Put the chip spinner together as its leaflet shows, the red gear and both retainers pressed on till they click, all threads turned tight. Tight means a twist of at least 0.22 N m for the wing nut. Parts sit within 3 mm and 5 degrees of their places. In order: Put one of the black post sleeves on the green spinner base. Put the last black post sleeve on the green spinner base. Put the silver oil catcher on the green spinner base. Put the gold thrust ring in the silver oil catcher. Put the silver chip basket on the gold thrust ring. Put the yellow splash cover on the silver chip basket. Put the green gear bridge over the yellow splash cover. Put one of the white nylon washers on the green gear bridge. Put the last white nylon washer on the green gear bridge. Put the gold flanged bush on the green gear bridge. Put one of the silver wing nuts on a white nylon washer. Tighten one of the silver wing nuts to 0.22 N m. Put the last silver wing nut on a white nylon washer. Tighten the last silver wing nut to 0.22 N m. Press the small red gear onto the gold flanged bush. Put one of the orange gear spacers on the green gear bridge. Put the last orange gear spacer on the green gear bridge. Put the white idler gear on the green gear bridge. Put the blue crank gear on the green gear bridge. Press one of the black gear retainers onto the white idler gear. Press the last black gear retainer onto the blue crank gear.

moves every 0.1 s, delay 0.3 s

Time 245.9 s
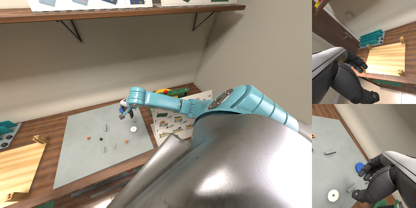C547 R461623336500600500429500571034t515522625i524571626m506572625e547597325 L363561219500600500589500455060t515491625i523416626m507415626e397553149 E451548

R492551487500490500500
R495549492500490501500
R496544494500492501500
R497535496500495501500
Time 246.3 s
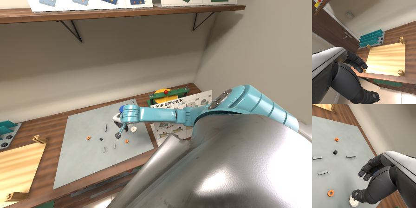C547 R455638324501600500420500560034t515522625i524571626m506572625e546602319 L363561219500600500589500455060t515491625i523416626m507415626e397553149 E451548

R498526497
R499514499
hold
hold
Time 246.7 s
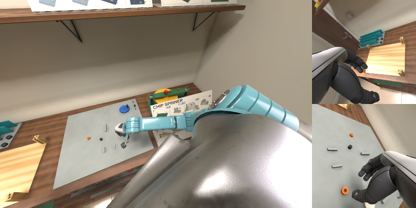C547 R453655321500600500414500552034t515522625i524571626m506572625e547604315 L363561219500600500589500455060t515491625i523416626m507415626e397553149 E451548

R500500500
hold
R500506500
R501516501
R502523500
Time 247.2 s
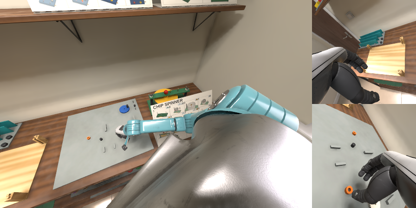C547 R453658321500600500414500552034t515522625i524571626m506572625e547604315 L363561219500600500589500455060t515491625i523416626m507415626e397553149 E451548

R501522500e498502497
R500518500
R500513500
R500510499
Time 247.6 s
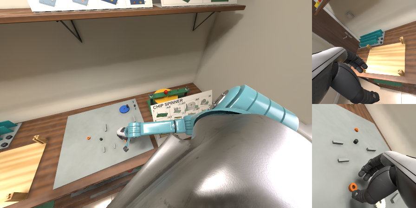C547 R453665321500600500414500552034t515522625i524571626m506572625e547605313 L363561219500600500589500455060t515491625i523416626m507415626e397553149 E451548

R500507500
R500504500
R500502500
R500502500500500499500t500505500i500496500m500497500
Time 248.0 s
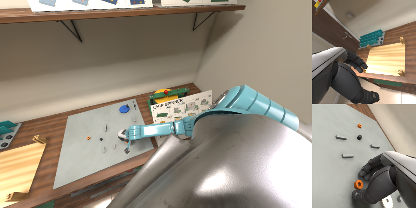C547 R453670321500600500414500552034t515522625i524571626m506572625e546606312 L363561219500600500589500455060t515491625i523416626m507415626e397553149 E451548

Rt500507500i500494500m500495500
hold
R501502500t500507500i500494500m500495500
Rt501507499i500494500m500495500
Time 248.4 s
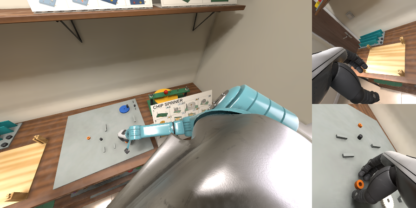C547 R453670321500600500414500552030t515524625i524569626m506569625e545606312 L363561219500600500589500455060t515491625i523416626m507415626e397553149 E451548

Rt500507499i500494500m500495500
Rt500508499i500494500m500495500
Ri500493500m500495500
Rt500499500i500493500m500495500
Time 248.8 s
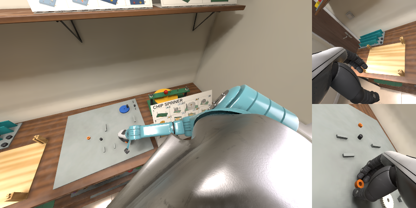C547 R453670321500600500414501552018t515529625i524561626m506563625e545606312 L363561219500600500589500455060t515491625i523416626m507415626e397553149 E451548

Rt501505499i499497499m500498499
Rt502511496i499496497m500497497
Rt502517495i498495497m500496497
Rm500495497
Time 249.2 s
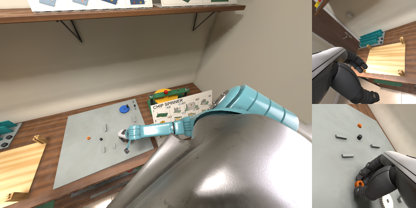C547 R453670322500600500414500552013t515530625i524557627m506560626e545606312 L363561219500600500589500455060t515491625i523416626m507415626e397553149 E451548

Ri498492497m500493497
hold
hold
R501489500500501500500
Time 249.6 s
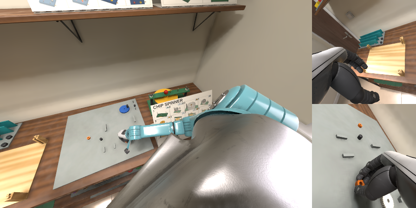C547 R453670321500600500414500552011t515534624i524558626m506561625e545606312 L363561219500600500589500455060t515491625i523416626m507415626e397553149 E451548

R501475500500503500500
R500461501500504500500
R500453501500505499500
R500448500500506500500
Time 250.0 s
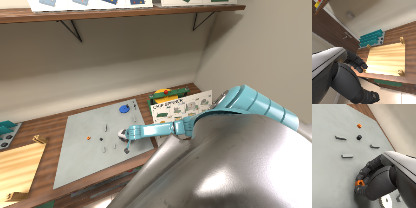C547 R453665321500600500415500553011t515534624i524558625m506561625e546606312 L363561219500600500589500455060t515491625i523416626m507415626e397553149 E451548

R500446500500507500500e493495510
R500445500500507499500e488494511
R500444501500507499500e483494511
R502445505500507500500
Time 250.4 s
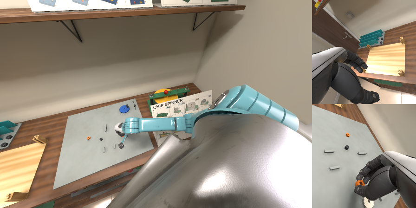C547 R453645321499600500420500560011t515534624i524558625m506561625e546604316 L363561219500600500589500455060t515491625i523416626m507415626e397553149 E451548

R505448512500507500500
R512459525500507499500
R518471537499507499500
R523486545499507500500
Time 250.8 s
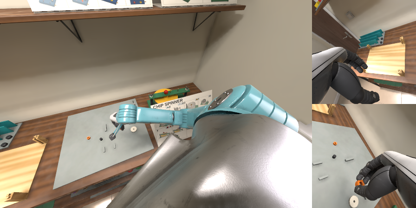C547 R454622324499600500427499568011t515534624i524558625m506561625e540601320 L363561219500600500589500455060t515491625i523416626m507415626e397553149 E451548

R524496548500507500500
R525502549501507500500
R526503549501507500500
R528504548500506500500
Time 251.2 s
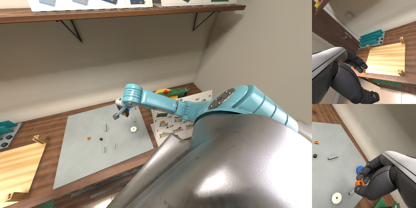C547 R463614341500600499434500575011t515534624i524558625m506561625e546596326 L363561219500600500589500455060t515491625i523416626m507415626e397553149 E451548

R530504546500506500500e528484508
R533504544500507500500
R536504543501507500500
R538504540501507500500
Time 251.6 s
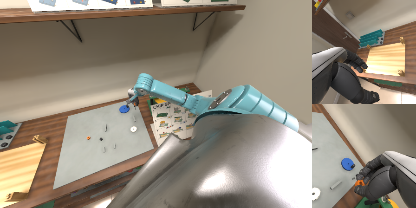C547 R475616361500600499441500581011t515534624i524558625m506561625e558590330 L363561219500600500589500455060t515491625i523416626m507415626e397553149 E451548

R540504538500507500500
R542504536500507500500
R543503534500507500500
R545503532501507499500
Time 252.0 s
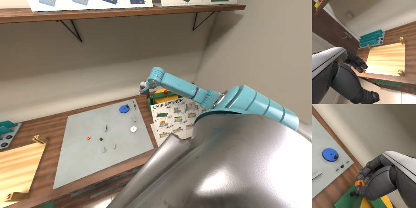C547 R490617378500600500449500586011t515534624i524558625m506561625e570584330 L363560219500600500589500455060t515491625i523416626m507415626e397553149 E451548

R546504530501507499500
R546505530500507500500
R545506530500507500500
R541508529500507500500
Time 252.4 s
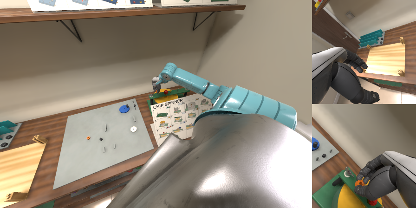C547 R509619392500600500458500591011t515534624i524558625m506561625e580578329 L363560219500600500589500455060t515491625i523416626m507415626e397553149 E451548

R535510526501506500500
R526511521
R518510515500501499500
R509506508
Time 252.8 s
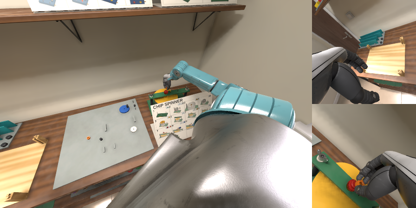C547 R526622404499600500467500594011t515534624i524558625m506561625e584575327 L363560219500600500589500455060t515491625i523416626m507415626e397553149 E451548

R503502503
hold
R500500500
hold
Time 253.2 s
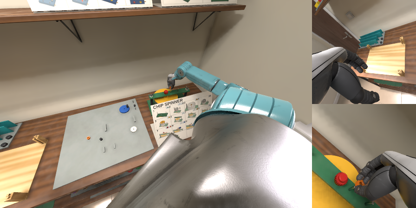C547 R531625408500600500468500595011t515534624i524558625m506561625e584575328 L363560219500600500589500455060t515491625i523416626m507415626e397553149 E451548

R500502500
R500505500
R500508500
R500508500
R500508500
R500507500
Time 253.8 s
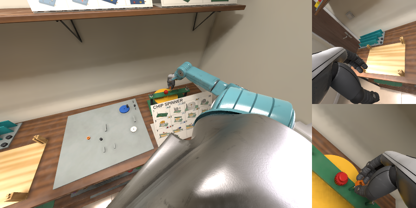C547 R531626408500600500468500595011t515534624i524558625m506561625e583576327 L363560219500600500589500455060t515491625i523416626m507415626e397553149 E451548

R500506500
R500505500
R500504500
hold
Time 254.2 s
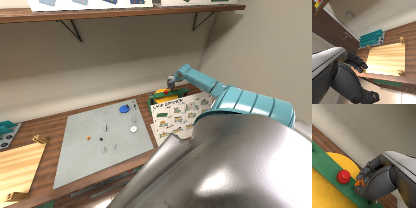C547 R531629408500600500468500595011t515534624i524558625m506561625e583577327 L363560219500600500589500455060t515491625i523416626m507415626e397553149 E451548

hold
hold
R500505500
R500511500
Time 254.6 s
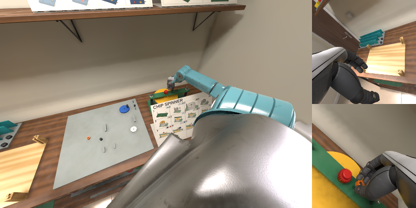C547 R531631408500600500468500595011t515534624i524558625m506561625e582577327 L363560219500600500589500455060t515491625i523416626m507415626e397553149 E451548

R500513500
R500511500
R500508500
R500506500t501510497i499495498m500495498
Rt500503499i500498499m500498499
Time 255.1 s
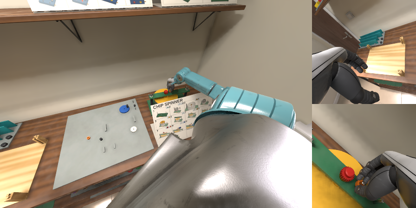C547 R531635408500600500468500595011t515534624i524558625m506561625e581579326 L363560219500600500589500455060t515491625i523416626m507415626e397553149 E451548

R500501500t500499500i500501500m500501500
Rt500499500i500501500m500501500
Rt500498500i500502500m500502500
Rt500498500i500503500m500502500
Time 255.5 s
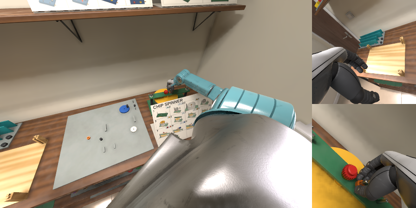C547 R531636408500600500468500595012t515533624i524558625m506561625e581580326 L363560219500600500589500455060t515491625i523416626m507415626e397553149 E451548

Rt500497500i500503500m500503500
Ri500503500
Rt501497500i500503500m500501500
Rt501497500
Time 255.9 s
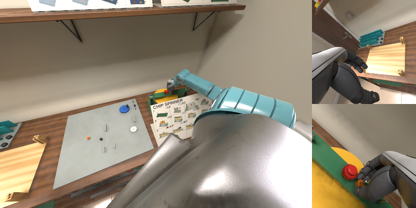C547 R531636408500600500468500595016t515531624i524560625m506564625e581580326 L363560219500600500589500455060t515491625i523416626m507415626e397553149 E451548

hold
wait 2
R500489500500499500500t500501500
R498476499500498500500t500503500i499500500m500498500
R493465495500497500500t500501500i499501500m500500499
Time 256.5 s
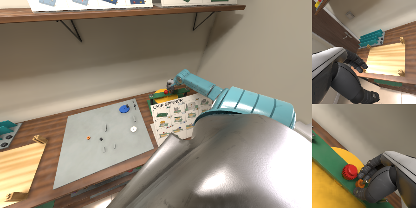C547 R531637408500600500468500595021t515528624i524563625m506565625e581580326 L363560219500600500589500455060t515491625i523416626m507415626e397553149 E451548

R487463489500496500500t500496500i500505500m500504500
R477471480500494500500t500493500i500507500m500507500
R468482472500493500500t500493501i500507501
R462494467500494500500e497502501
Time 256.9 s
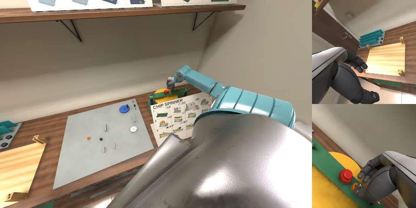C547 R529626406500600500465500594019t515530624i523564625m506564625e584575327 L363560219500600500589500455060t515491625i523416626m507415626e397553149 E451548

R461502467500494500500i500502500
R464506470499494500500
R469506473499495501500
R475505479
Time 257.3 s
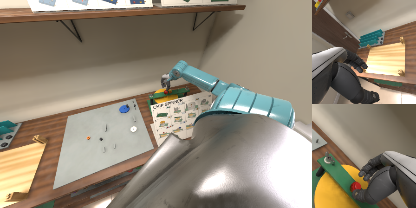C547 R516620395500600501457500590034t515522625i523571626m506571625e583576328 L363560219500600500589500455060t515491625i523416626m507415626e397553149 E451548

R482504484
R490501491
hold
R499500500
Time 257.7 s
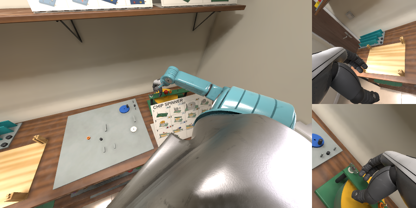C547 R504622384500600500452500588035t515522625i523572625m506571625e579580327 L363561219500600500589500455060t515491625i523416626m507415626e397553149 E451548

hold
hold
B502503503
B508513510
B516525521
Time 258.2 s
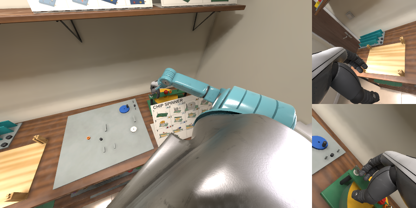C547 R502623383500600500452500588035t515522625i523572625m506571625e578581327 L363561219500600500589500455060t515491625i523416626m507415626e397553149 E451548

B523537531
B528545537
B529549540
B528548539
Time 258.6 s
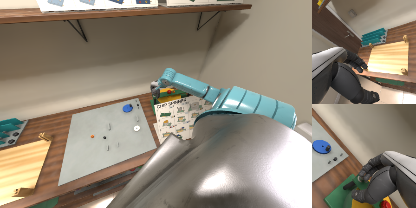C547 R501623383499600500452500588035t515522625i523572625m506571625e573581327 L363560219500600500590500455060t515491625i523416626m507415626e394553146 E451548

B525542534
B520532527
B513520518
hold
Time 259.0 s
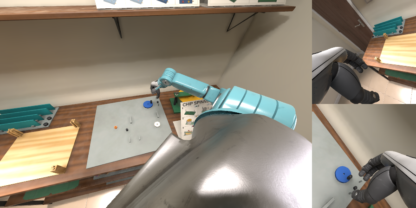C547 R502623383500600500452500588035t515522625i523572625m506571625e575581328 L363561219500600500589500455060t515491625i523416626m507415626e396553147 E451548

hold
hold
hold
hold
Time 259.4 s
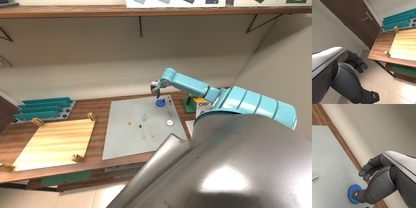C547 R502622383500600500452500588035t515522625i523572625m506571625e580581328 L363561219501600500589500455060t515491625i523416626m507415626e398553149 E451548

hold
R501500500
hold
hold
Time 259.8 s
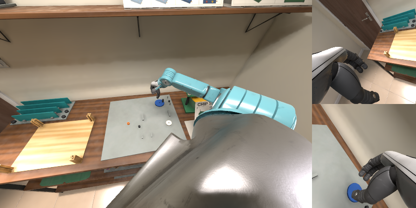C547 R502623383500600500452500588035t515522625i523572625m506571625e579581327 L363561219500600500589500455060t515491625i523416626m507415626e397553149 E451548

hold
R498501499
R489506497500498500500
R477513495500496500500
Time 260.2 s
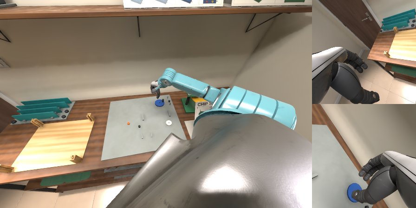C547 R502623383500600500452500588035t515522625i523572625m506571625e579581327 L363561219500600500589500455060t515491625i523416626m507415626e397553149 E451548

R466520492500494500500
R458524489500493500500
R454527485500492500500
R454528482500492500500
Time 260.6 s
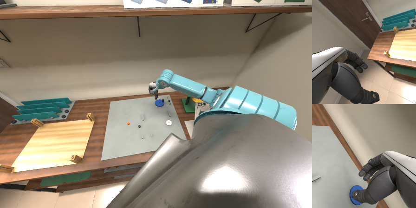C547 R496626381500600500449500586035t515522625i523572625m506571625e572585328 L363560219500600500589500455060t515491625i523416626m507415626e397553149 E451548

R455529479500492500500
R457529476501491500500
R459529472501491500500
R461529470500492501500
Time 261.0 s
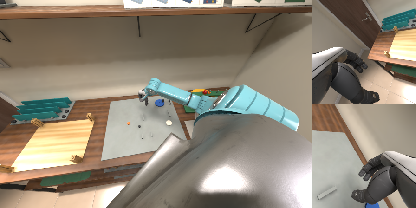C547 R477637375500600499439501580035t515522625i523572625m506571625e557594326 L363561219500600500589500455060t515491625i523416626m507415626e397553149 E451548

R464527472500493501500
R468525476500493500500
R474520481
R481515487
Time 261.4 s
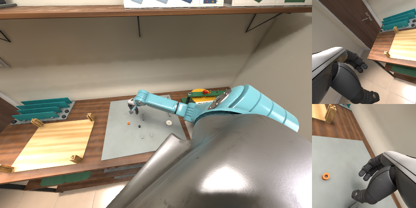C547 R460650363500600500430500572035t515522625i523572625m506571625e544600321 L363561219500600500589500455060t515491625i523416626m507415626e397553149 E451548

R490508493
R497503498
hold
R500500500
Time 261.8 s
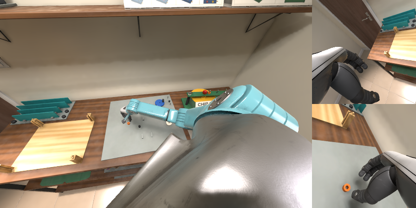C547 R450657356501600500427501568035t515522625i523572625m506571625e537603317 L363561219500600500589500455060t515491625i523416626m507415626e397553149 E451548

hold
R500506500
R501516500500500501500
R502522500
R501522500
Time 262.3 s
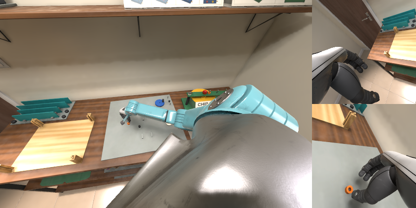C547 R450658356500600500427500568035t515522625i523572625m506571625e537603317 L363561219500600500589500455060t515491625i523416626m507415626e397553149 E451548

R500518500
R500514500
R500510500
R500507500
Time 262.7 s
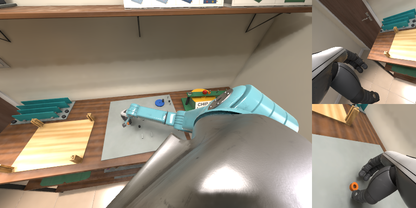C547 R450666356500600500427500568035t515522625i523572625m506571625e535604315 L363561219500600500589500455060t515491625i523416626m507415626e397553149 E451548

R500504500
hold
hold
Rt500505499i500498500m500498500
